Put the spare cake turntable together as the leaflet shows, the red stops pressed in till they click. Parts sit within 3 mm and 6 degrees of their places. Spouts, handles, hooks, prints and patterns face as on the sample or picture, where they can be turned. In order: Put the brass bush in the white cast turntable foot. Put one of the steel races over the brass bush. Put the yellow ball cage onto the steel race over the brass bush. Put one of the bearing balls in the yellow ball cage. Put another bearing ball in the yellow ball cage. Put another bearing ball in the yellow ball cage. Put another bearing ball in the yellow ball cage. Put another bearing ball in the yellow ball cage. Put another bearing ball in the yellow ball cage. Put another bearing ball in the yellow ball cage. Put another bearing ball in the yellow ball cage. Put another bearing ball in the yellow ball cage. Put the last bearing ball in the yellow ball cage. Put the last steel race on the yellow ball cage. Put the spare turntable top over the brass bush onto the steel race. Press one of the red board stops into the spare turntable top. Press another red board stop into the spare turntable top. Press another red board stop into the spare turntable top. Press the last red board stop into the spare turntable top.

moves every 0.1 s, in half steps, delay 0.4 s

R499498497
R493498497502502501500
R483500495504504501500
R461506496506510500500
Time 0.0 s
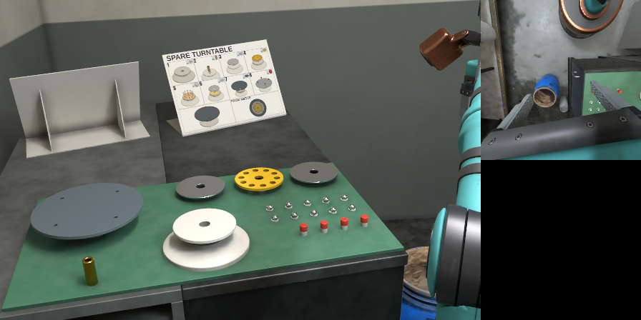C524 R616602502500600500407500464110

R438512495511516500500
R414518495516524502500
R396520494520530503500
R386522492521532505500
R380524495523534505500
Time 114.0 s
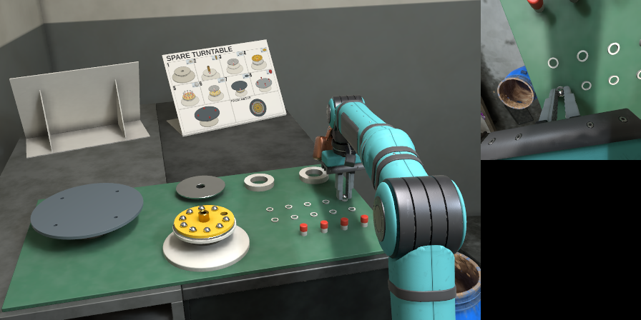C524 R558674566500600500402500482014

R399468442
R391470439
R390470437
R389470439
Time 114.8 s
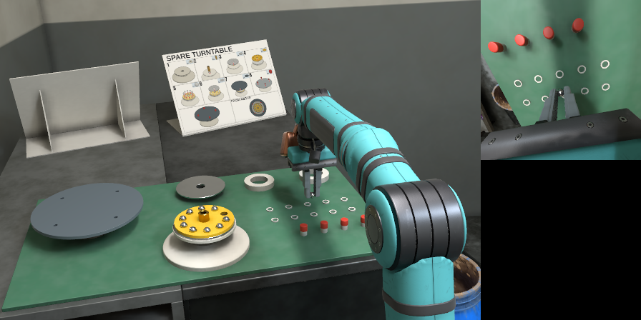C524 R531663551500600500402500481014

R389472439
R389470439
R391472439
R395476440
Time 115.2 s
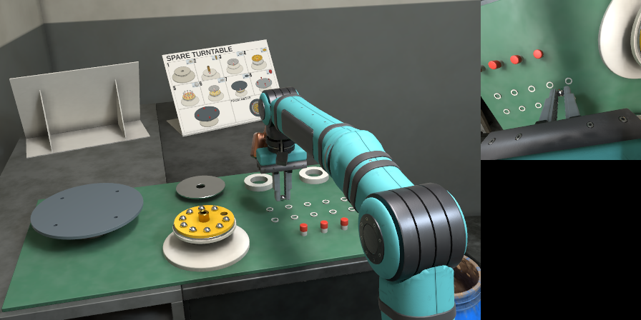C524 R509659539500600500402500481014

R403480443
R423494455
R447510470
R472518485
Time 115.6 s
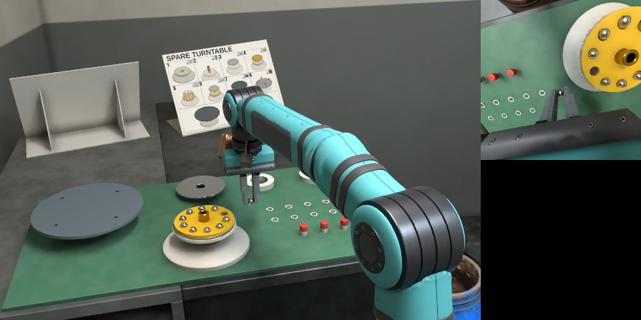C524 R493655530500600500402500482014

R491518492
hold
R502504498
hold
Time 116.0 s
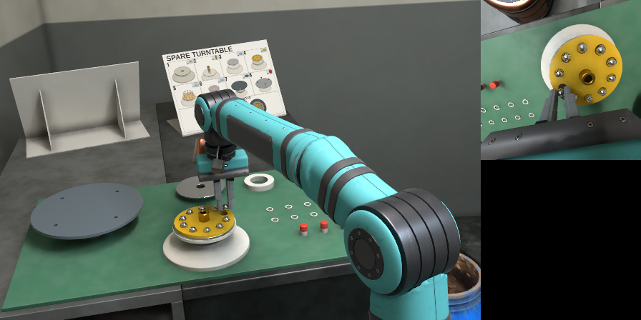C524 R481656524500600500402500482014

hold
hold
hold
R504498499
hold
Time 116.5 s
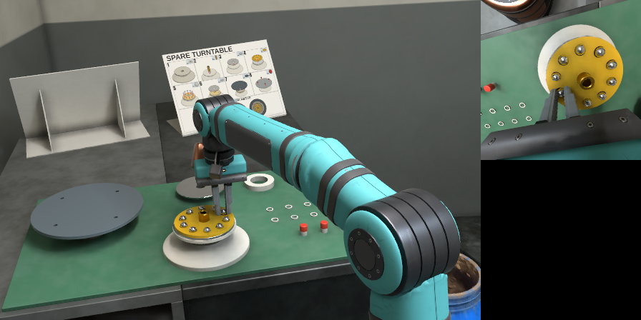C524 R481657524500600500402500481014

hold
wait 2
R502496498502500500510
hold
hold
